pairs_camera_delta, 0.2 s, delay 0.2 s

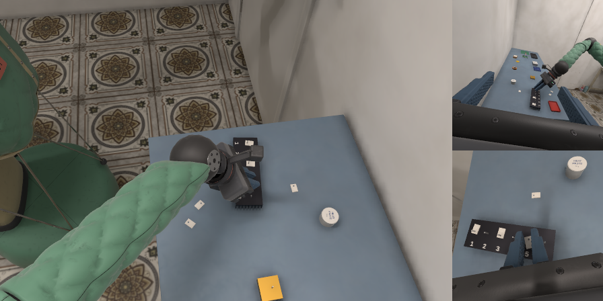R 56 66 816, 53 24 81, 37 80 -47, 13. L 133 -405 803, 11 88 -45, -99 8 -7, 110. Camera 778, 5 -52 -85

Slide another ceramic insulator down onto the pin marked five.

R: position x=+0 y=-1 z=+1 rotation rx=+0.1 ry=+0.1 rz=+0.2 grip=-13 | L: position x=+0 y=-1 z=+0 rotation rx=-0.1 ry=+0.1 rz=-0.1
